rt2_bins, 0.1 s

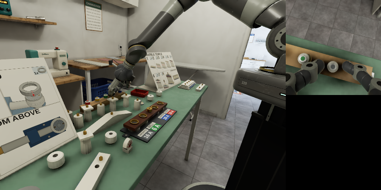R 552 -491 59, 38 -31 -87, -58 -81 3, 34, tips 0 -30 176, 30 125 157, 0 28 178, -30 125 157. Base. Camera 637 325 340, -29 -89 -34, -96 28 7

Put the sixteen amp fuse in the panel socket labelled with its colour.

0 128 128 128 128 128 128 198 128 128 128 128 128 128 128 128 128 128 128 128 128 128 128
